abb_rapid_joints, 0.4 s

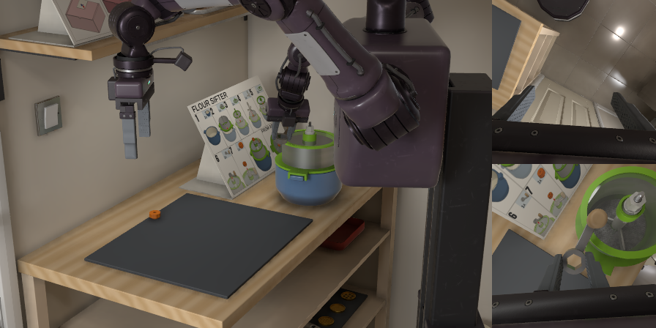R joints 71 120 -95 116 -54 -27 -18, 258 -633 224, 17 -46 -87, -98 -20 -8, 31. L joints 145 22 -130 96 -72 47 153, 491 145 465, 0 0 -100, 0 100 0, 110. Torso joints 908. Base. Camera 198 1490 927, 7 -93 -35, -100 -7 0
T_ROB_R: MoveAbsJ [71.4,120.3,-94.6,116.2,-53.8,-27.2,-18.2], vmax, fine, tool0;
T_ROB_R: g_MoveTo 31.4;
T_ROB_L: MoveAbsJ [144.6,22.5,-130.4,95.7,-71.7,47.3,152.8], vmax, fine, tool0;
T_ROB_L: g_MoveTo 110.0;
Set_torso [908.1];
Set_base [0.0,0.0,0.0];

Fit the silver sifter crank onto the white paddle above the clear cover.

T_ROB_R: MoveAbsJ [70.8,124.0,-86.1,103.2,-63.7,-9.7,-32.7], vmax, fine, tool0;
T_ROB_R: g_MoveTo 0.0;
T_ROB_L: MoveAbsJ [144.7,22.4,-130.4,95.6,-71.8,47.5,152.6], vmax, fine, tool0;
Set_torso [906.7];
Set_base [-0.1,0.1,0.0];
